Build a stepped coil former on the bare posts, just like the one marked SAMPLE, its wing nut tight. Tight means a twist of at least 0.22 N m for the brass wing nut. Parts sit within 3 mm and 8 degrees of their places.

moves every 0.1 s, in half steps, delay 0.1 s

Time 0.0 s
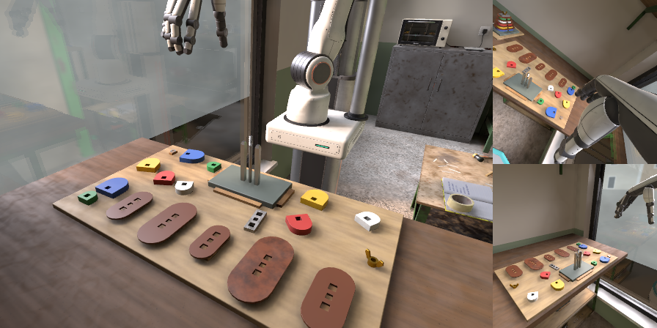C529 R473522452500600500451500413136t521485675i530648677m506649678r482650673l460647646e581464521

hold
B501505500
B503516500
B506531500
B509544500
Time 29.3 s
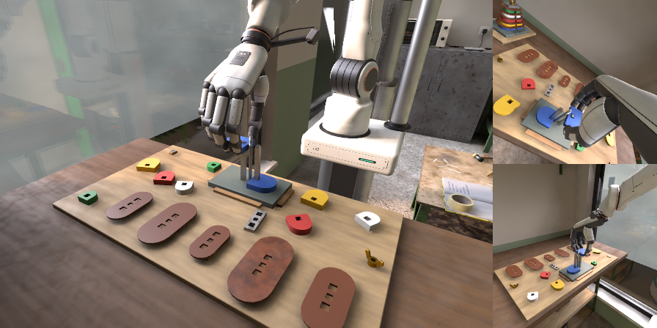C529 R500566395501600500448501414051t521532676i529604678m505605678r482599673l461602655e584460486

R501548502
R501556502
R501556502
R501546502
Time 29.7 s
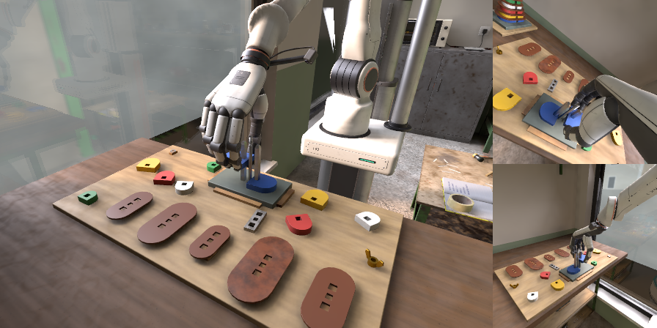C529 R499576395501600500449501414051t521532676i529604678m505605678r482599673l461602655e580460483

R501530502
R501518502
R501510502
R501506502
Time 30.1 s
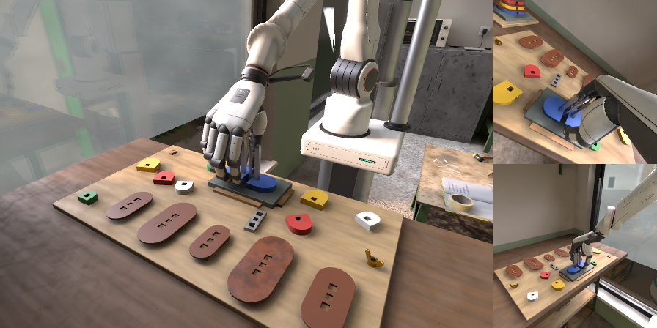C529 R499584395501600500449501414051t521532676i529604678m505605678r482599673l461602655e576460480

R500504500
R500504500
R501500502
hold
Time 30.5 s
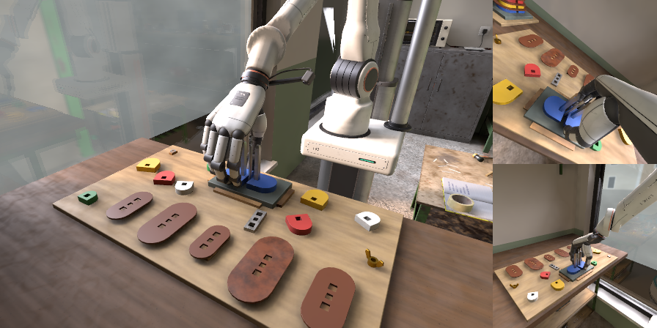C529 R499585395500600500449500414051t521532676i529604678m505605678r482599673l461602655e576460479

hold
Rt501511498i500493499m500496499
Rt500504500i500498500m500499500
Rt500499500i500501500m500501500r500501500l500501500
Rt500499500i500501500m500501500r500502500l500502500
Rt500498500i500502500m500502500r500503500l500503500
Rt500498500i500502500m500503500r500503500l500503500
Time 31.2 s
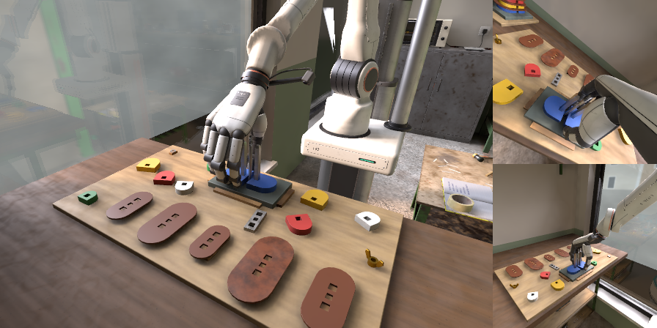C529 R500585395500600500449500414055t521530677i530606678m505607678r482601673l461604655e576460479

Rt500493500i500506500m500506500r500507500l500507500
Rt500493500i500507500m500504500r500509500l500509500
R500500500i500507500m500501500
hold
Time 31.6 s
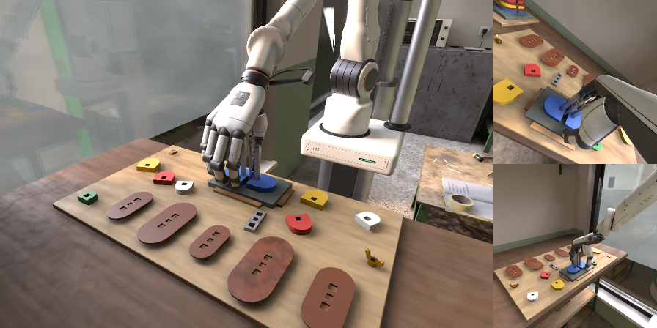C529 R500585395500600500449500414066t521524677i530611678m505611678r482609673l461612655e576460479

hold
Rm501500500
R501496502i500500499
R501482502i500499499
R500464500i500497500
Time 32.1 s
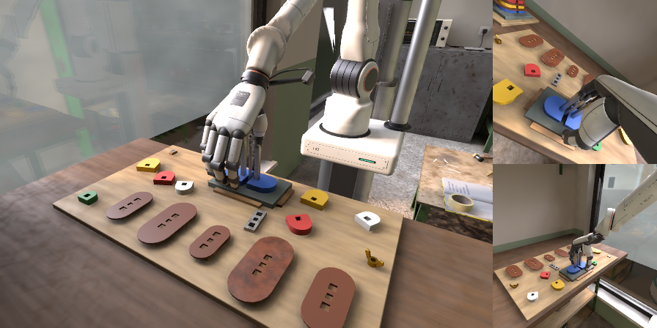C529 R500585395501600500449500414069t521522677i530614678m506611678r482611673l461614655e576460479

R500440500
R501422497500502500500
R502410488500508500500
R504412477500516500500
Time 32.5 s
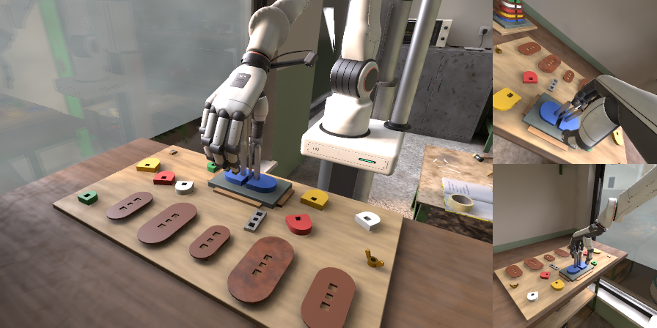C529 R500573395500600500448500415067t521522677i530611678m506611678r482611673l461614655e582460484

R505430464500524500500
R505450457502528499500
R506462457502528499500
R506468455500530500500
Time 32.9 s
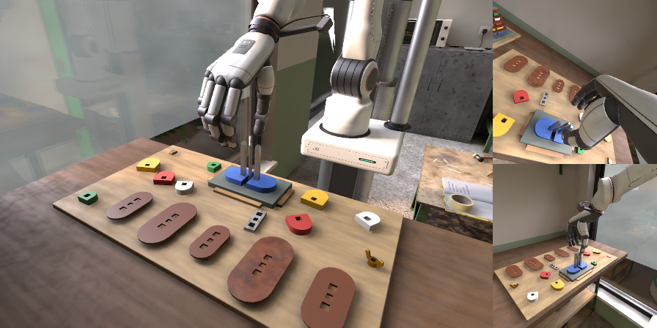C529 R500558388500600500434500425067t521522677i530611678m506611678r482611673l461614655e585460487

R507478452498532501500
R507488448500534500500
R508494445500536500500
R509496432501546502500
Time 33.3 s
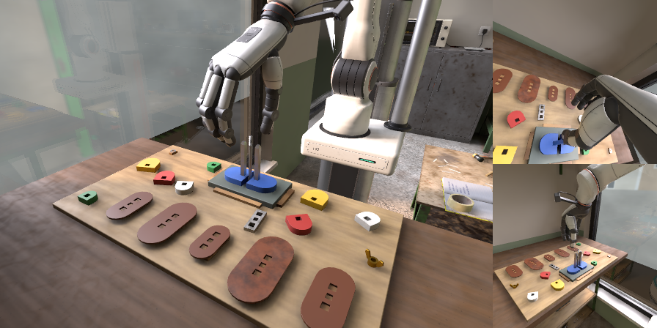C529 R502553377501600500417500444067t521522677i530611678m506611678r482611673l461614655e582460482

R511500418501556502500
R511508408501562502500
R511520409501560502500
R512538416501556502500
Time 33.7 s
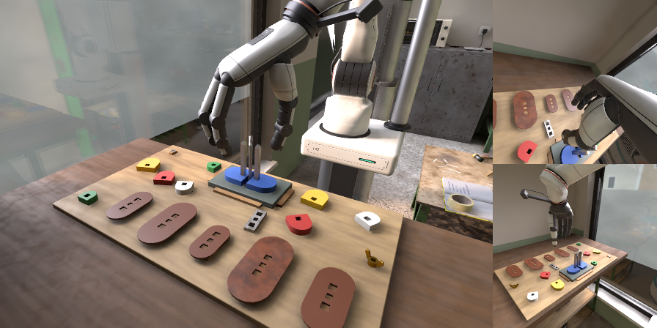C529 R504553358499600500401499487067t521522677i530611678m506611678r482611673l461614655e573465457

R510554423500552500500
R509564432500548500500
R510566438500542500500
R509568441500540500500
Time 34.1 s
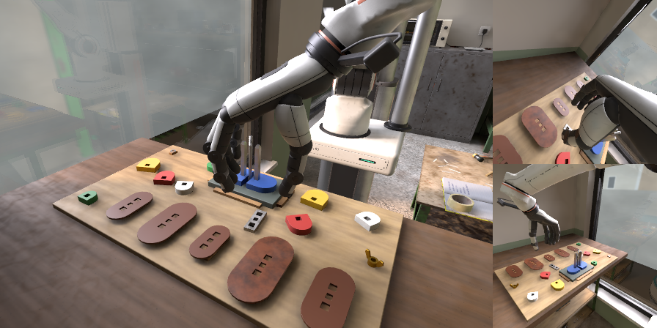C529 R506564341498600500404498527067t521522677i530611678m506611678r482611673l461614655e568481431

R506570450499534498500
R505572459499526498500
R503556475499518498500
R501534491
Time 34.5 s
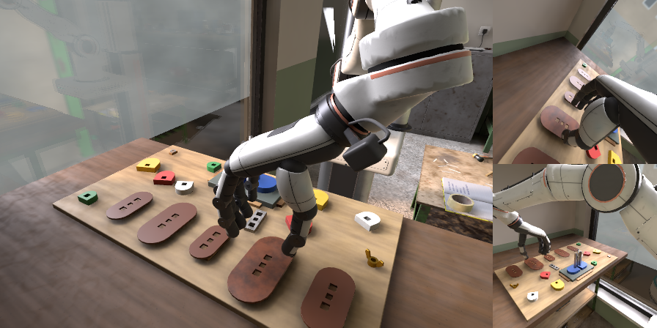C529 R507577331498600501412498548067t521522677i530611678m506611678r482611673l461614655e566495418

R498512501
hold
hold
hold
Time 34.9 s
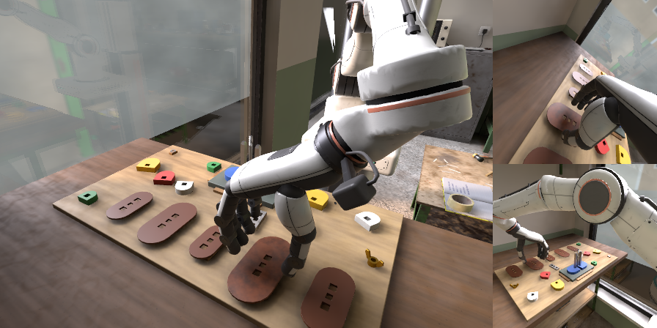C529 R508582329499600501414499551067t521522677i530611678m506611678r482611673l461614655e565499415

hold
hold
R500498504
hold
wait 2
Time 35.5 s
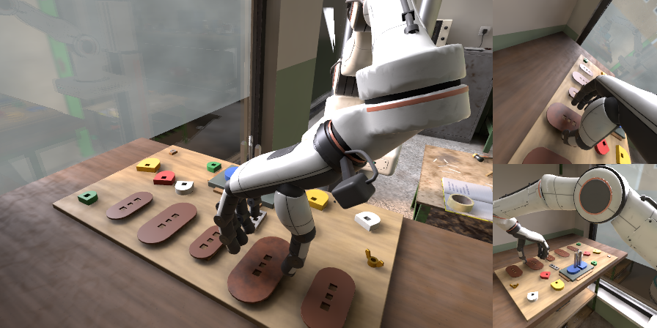C529 R507582330499600501414499551067t521522677i530611678m506611678r482611673l461614655e565499415

R500502504
R500506504
R500508504
R500508504
R500510504501502502500
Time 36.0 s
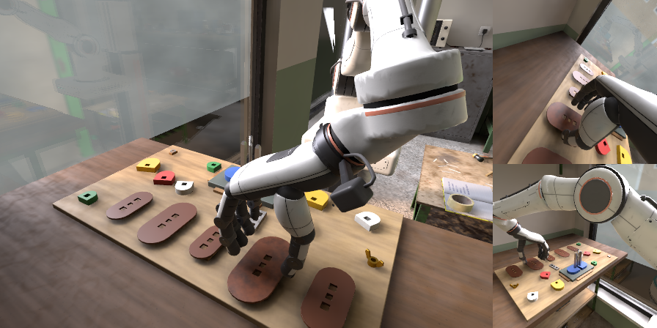C529 R507584330499600501414499551067t521522677i530611678m506611678r482611673l461614655e565499415

R500508504
R501506502
R499502503
hold
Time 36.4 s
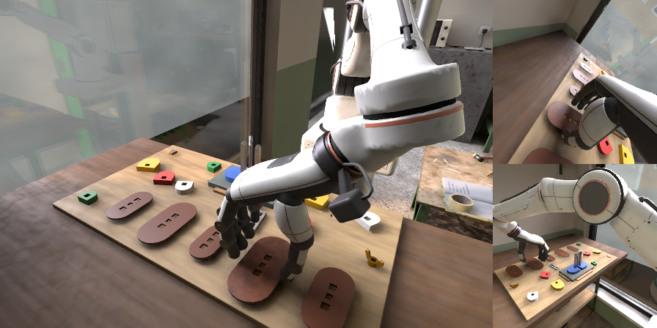C529 R507586330498600501414498551067t521522677i530611678m506611678r482611673l461614655e565500415

hold
R501498502
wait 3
Rt500505500i500495500m499495500r500495500l500496500
hold
Rt500505500i500495500m500495500r500495500l500496500
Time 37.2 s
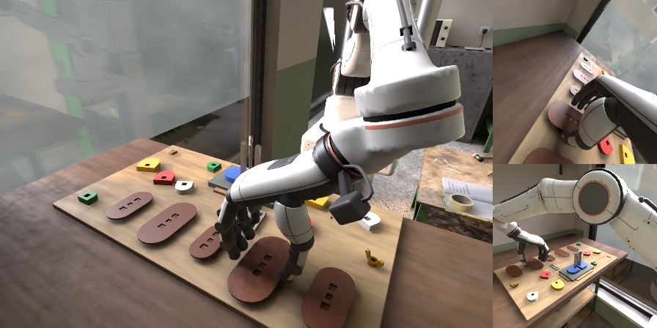C529 R507586330498600501414498551066t521523677i530610678m506610678r482610673l461613655e565500414

Rt500504500i500495500m500495500r500495500l500496500
Rt500504500i500495500m500495500r500495500l500496500
Rt500504500i500495500m500495500r500495500l500496500
R499500503t500504500i500495500m500501500r500495500l500496500
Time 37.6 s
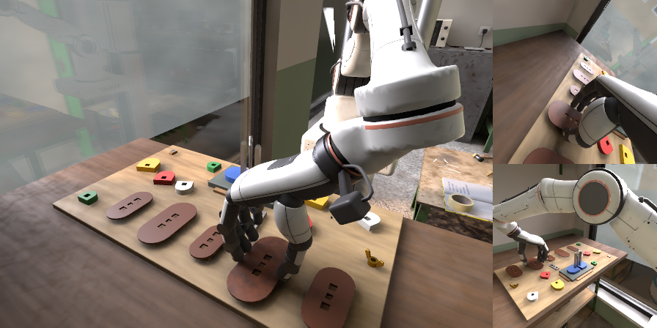C529 R507586330498600501414498551052t522529677i530602678m505603678r482602673l461607655e565500414

Rt500504500i500495500r500495500l500496500
Rt500505500i500495500r500495500l500496500
Rt500505500i501500500r500495500l500495500
Rt500505500r500495500l500495500
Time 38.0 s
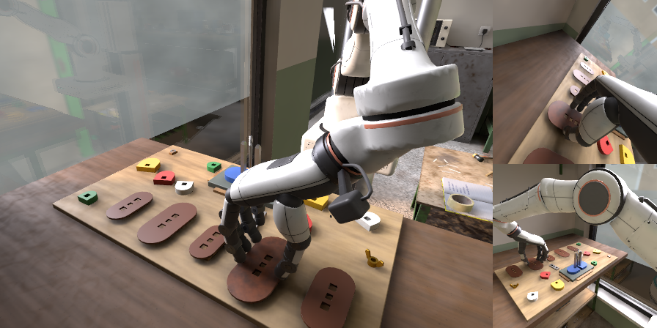C529 R507586330498600501414498551049t521532677i530599678m505604678r482597673l461602655e565500415

Rt500505499i500495499m500498499r499500500
Rt501510498i499492499m500496499r500501500
Rt501515497i499489498m500495499r500502500
hold
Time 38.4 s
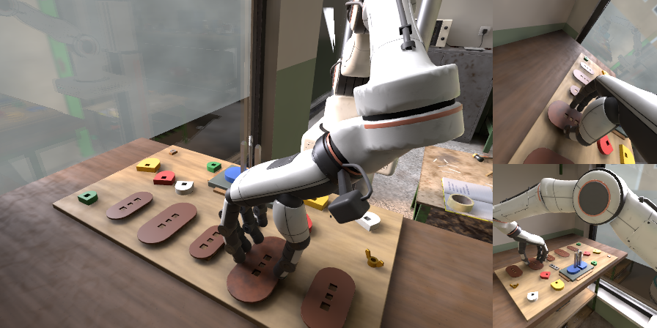C529 R507586330498600501414498551047t521533677i530599679m505604678r482594673l461598655e565500415

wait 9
R501496504
R501490504
R499470509498496501500
R498444516498488501500
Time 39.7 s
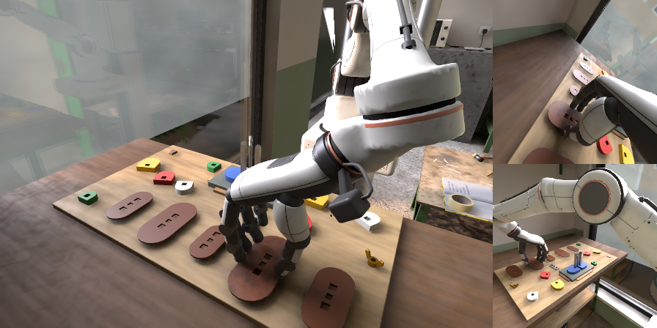C529 R508585330498600501414498551047t520533677i530599679m505604678r482595673l461598655e565498416

R499426530499480498500
R498424544499470498500
R495426553500462500500
R496428562500458500500
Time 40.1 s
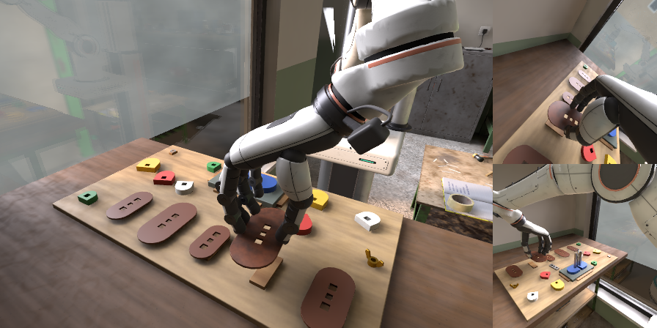C529 R507570337499600500406499534047t520533677i530599679m505604678r482595673l461598655e568481431

R497428568500454500500
R498434570500452500500
R497444574500448500500
R495458579500446500500
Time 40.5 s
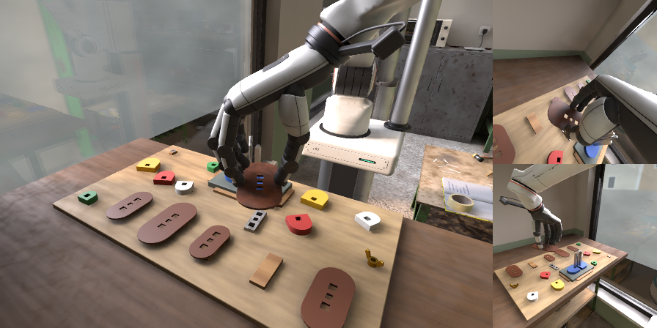C529 R506556352499600500400499497047t520533677i530599679m505604678r482595673l461598655e573466456

R495476586500442500500
R495488586500440500500
R495496575499448498500
R495496564499458498500
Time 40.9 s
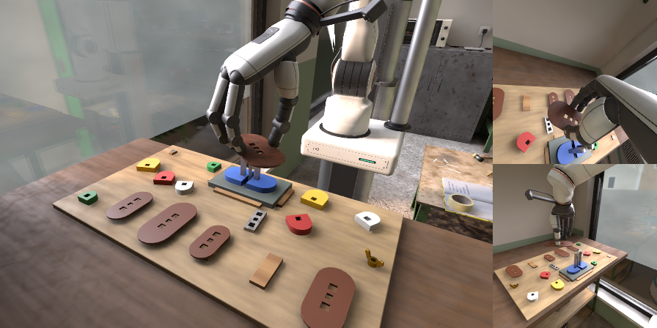C529 R505552368499600500409499458047t520533677i530599679m505604678r482595673l461598655e579460475

R496498560500460500500
R497498553500464500500
R495498547499468498500
R495498547499468498500
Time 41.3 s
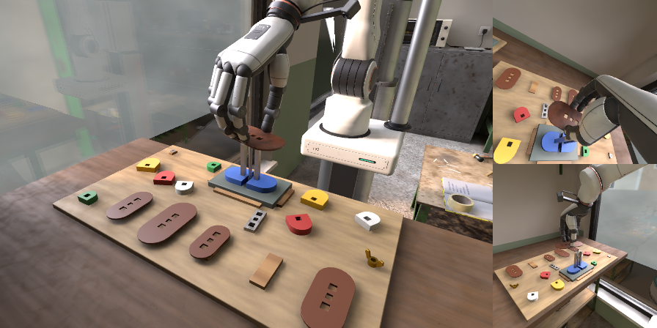C529 R505552382499600499429499430047t520533677i530599679m505604678r482595673l461598655e586460488

R496498545500470500500
R498500539500474500500
R499504530501478497500
R498510518
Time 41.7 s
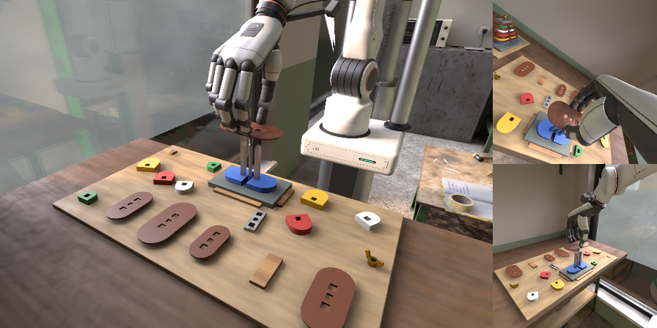C529 R504552390499600498444498417047t520533677i530599679m505604678r482595673l461598655e589460491

R498512507502496499500
R501508502
R500502500
hold
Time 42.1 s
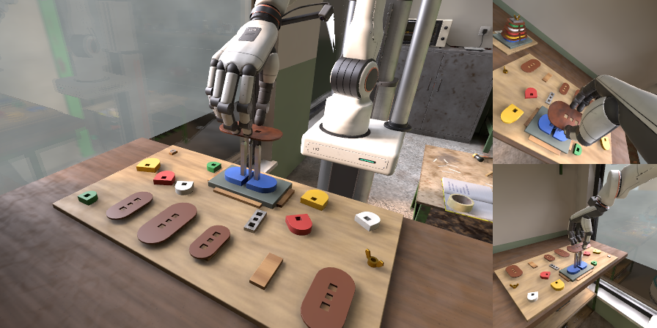C529 R504554392500600499449499414047t520533677i530599679m505604678r482595673l461598655e589460490

hold
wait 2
R502500499
hold
hold
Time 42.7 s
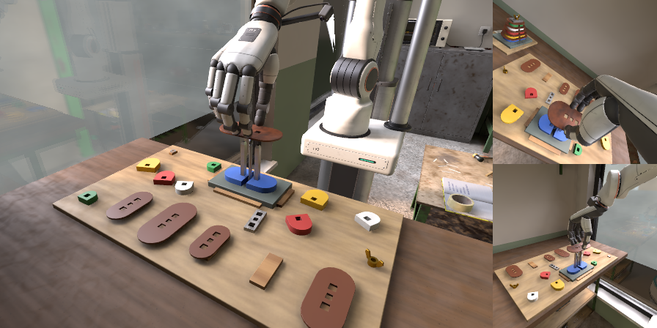C529 R504554392500600499449499414047t520533677i530599679m505604678r482595673l461598655e589460490

hold
R500500500498502501500
hold
R503502501501502502500
R503504501
